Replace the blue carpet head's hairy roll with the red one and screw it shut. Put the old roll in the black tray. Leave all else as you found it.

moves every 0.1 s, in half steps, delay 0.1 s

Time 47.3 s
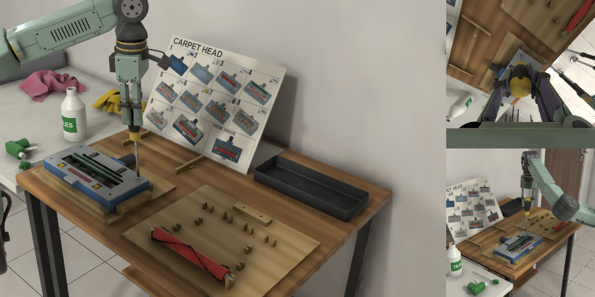C530 R454620505500600500488500401031e376592475

R500506500500440500500
R500502500500410500500
R502502502500396500500
R502504502500394500500
R502504500500392500500e499478488
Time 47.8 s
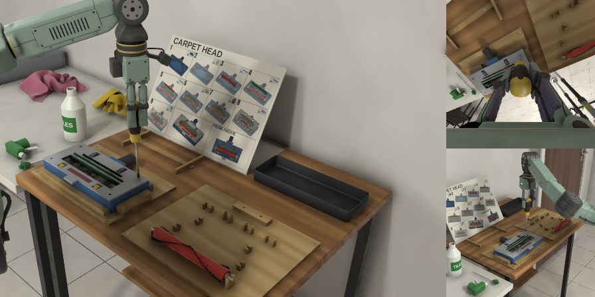C530 R454621505500600500547500412031e375587472

R502502500502392500500e499490494
R502502502500390500500e500500500
R502504502500392500500e500500498
R502504500502394500500e500500500
R502504500502394500500e498498498
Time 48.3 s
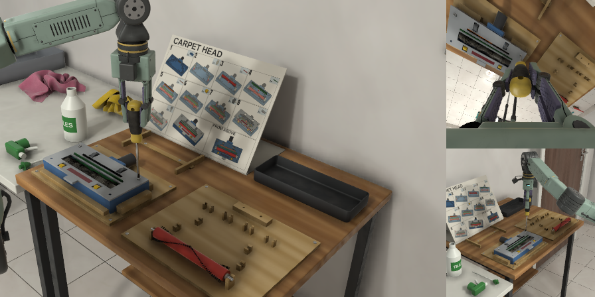C530 R455621505500600499600500493031e375584470

R500504502500386500500e498504502
R500502502500390500500e500500500
R500494500500434500500
R500488500502488500500
R500488500502550500500
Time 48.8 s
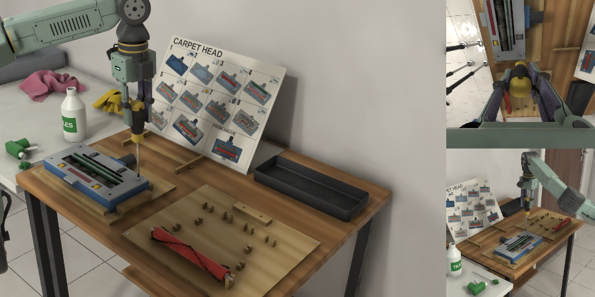C530 R455620505500600500568500573031e375583470

R500494500500596500500
R500500500498614500500
R500500500500614500500e505526515
R500500500500616500500
R500500500500614500500
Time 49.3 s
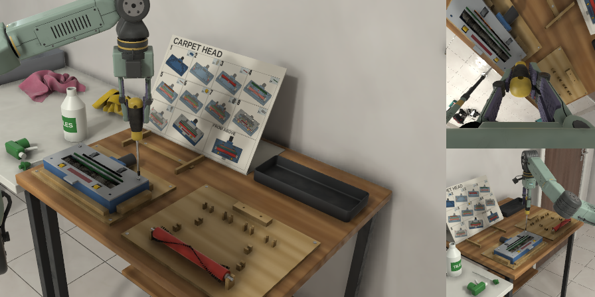C530 R455619505500600500600500503031e376589473

R502500500500616500500e503508505
R500500500500612500500
R500498500500614500500e499492496
R500500502500614500500
R500498500500612500500e499492496
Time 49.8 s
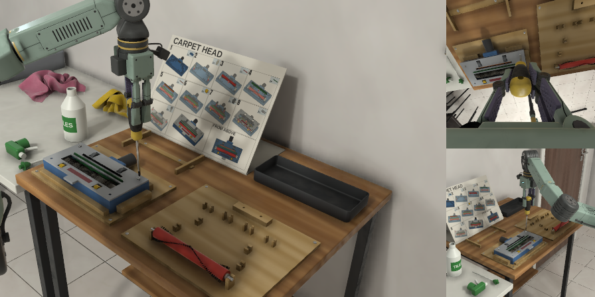C530 R455619505500600500543500409031e377592475

R500500500500614498500
R500498500500614500500e498506502
R500500500500612500500e497490495
R500500500500614500500e499494496
R500500498500614500500e500500500
